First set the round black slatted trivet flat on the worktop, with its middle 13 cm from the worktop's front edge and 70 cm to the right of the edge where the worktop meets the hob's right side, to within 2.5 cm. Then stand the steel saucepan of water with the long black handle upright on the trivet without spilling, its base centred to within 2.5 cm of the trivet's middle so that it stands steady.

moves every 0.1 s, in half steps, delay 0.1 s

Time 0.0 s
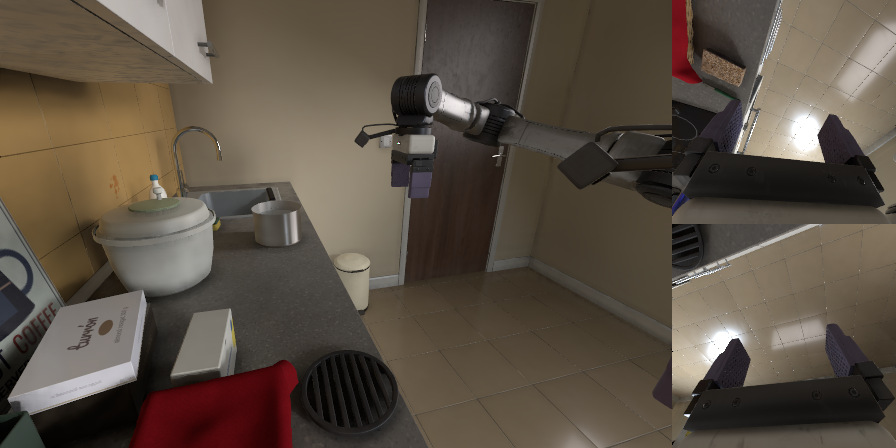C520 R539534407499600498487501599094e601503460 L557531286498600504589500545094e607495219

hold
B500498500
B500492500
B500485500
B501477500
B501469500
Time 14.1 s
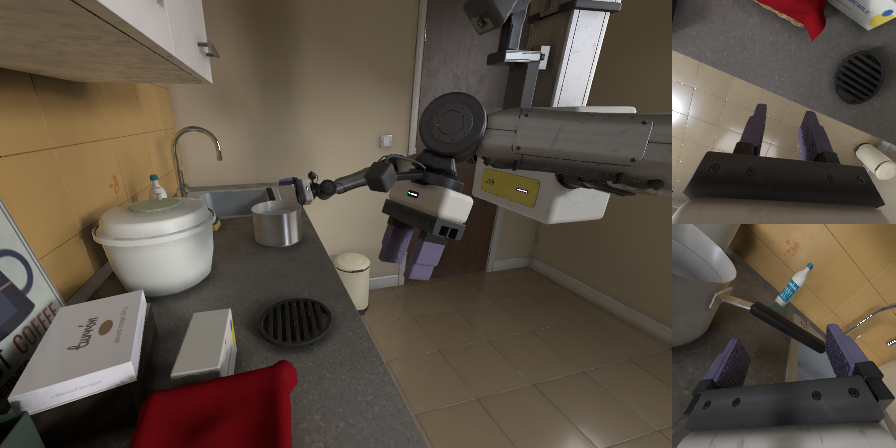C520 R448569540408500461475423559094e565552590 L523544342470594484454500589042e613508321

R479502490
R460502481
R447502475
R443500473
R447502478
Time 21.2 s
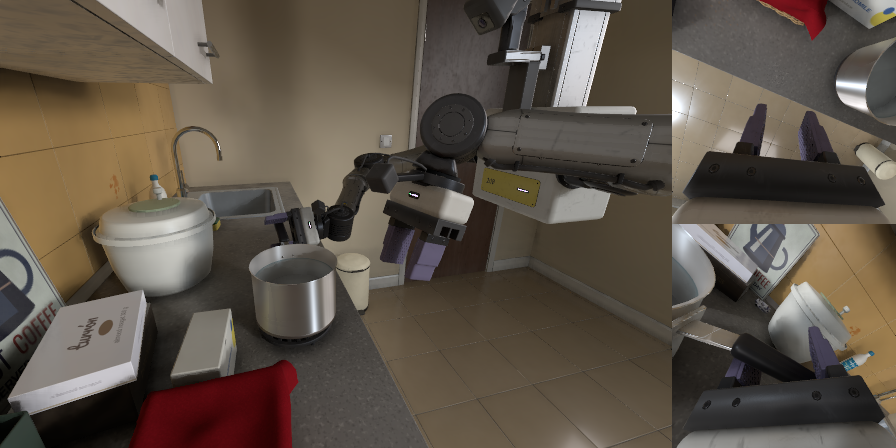C520 R460562419408501461476420555057e530541511 L523544343470594484454500589042e613508321

hold
R496488498474500491500
R495490496473500489500
R496492498
R494496499478502493500
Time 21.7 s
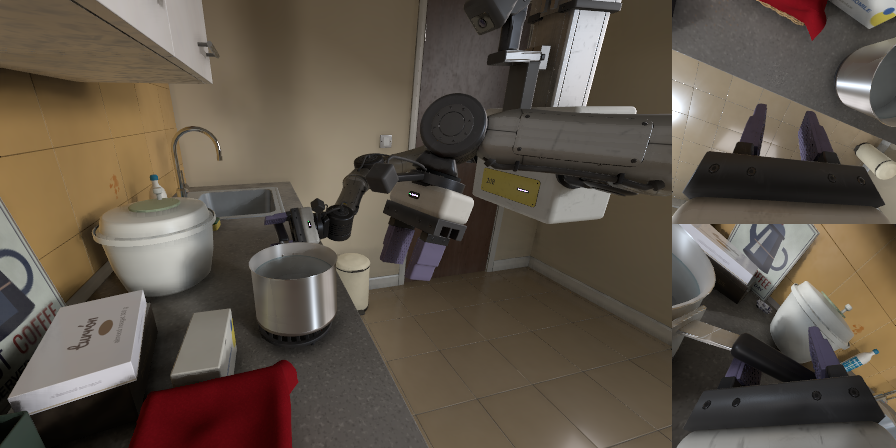C520 R460562419408501461475422557057e530541511 L523544343470594484454500589042e613508321

R494502499481500493500
R494506499483498492500
R496504498
R496502498478500493500
R495498496
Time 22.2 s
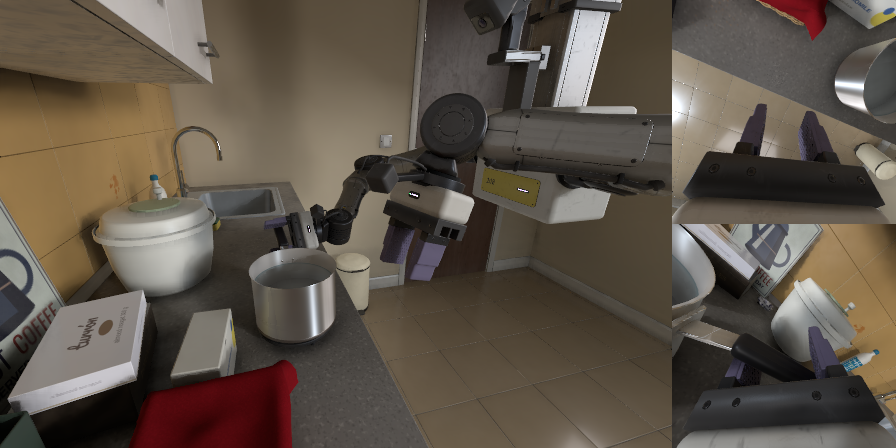C520 R460565419408501460475420554057e531543510 L523544343470594484454500589042e613508321

hold
R498494497
hold
hold
R498498497503500501537
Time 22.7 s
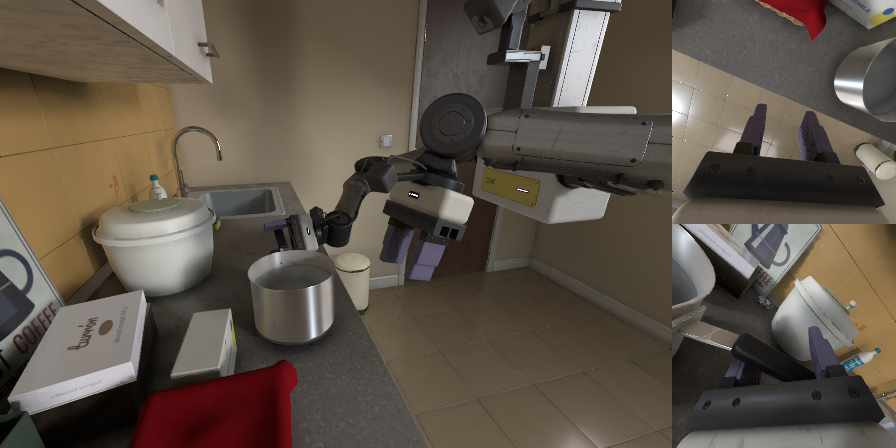C520 R459566419408501461476420555057e531544510 L523544343470594484454500589042e613508321

hold
hold
hold
hold
hold
